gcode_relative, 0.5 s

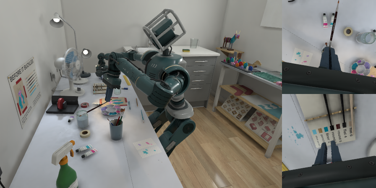R 420 -624 78, 1 -1 -100, 100 0 1, 12. L 421 254 270, 24 9 -97, 34 -94 0, 3. Base. Camera 461 1102 685, -22 -88 -42, -97 23 3

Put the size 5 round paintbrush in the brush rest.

T2 G91 G1 X0.0 Y0.0 Z0.0 A0.0 B0.0 C0.0 S0.0
M100 (base) -10.7 -67.9 -0.1
